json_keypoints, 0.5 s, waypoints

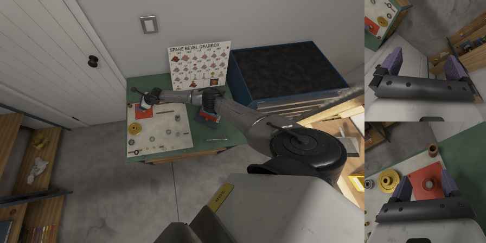R 686 -128 922, 57 48 -66, 64 -77 -1, 67. L 486 395 1433, 0 0 -100, 0 100 0, 94. Base. Head -45 68. Camera 200 -40 1627, 26 -26 -93, -71 -71 0
{"right": {"points": [618.1, -186.6, 1001.8, 658.4, -95.3, 922.4, 714.2, -161.7, 921.7]}, "left": {"points": [486.4, 394.8, 1552.6, 486.4, 452.0, 1432.7, 486.4, 338.0, 1432.5]}, "base": [0.0, 0.0, 0.000], "head": [-0.784, 1.187]}

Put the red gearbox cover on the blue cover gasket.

{"right": {"points": [620.0, -182.5, 939.2, 661.9, -92.8, 858.7, 716.6, -160.1, 858.9]}, "left": {"points": [486.2, 394.7, 1552.6, 486.2, 451.7, 1432.6, 486.3, 337.7, 1432.6]}, "base": [0.1, 0.1, 0.000]}
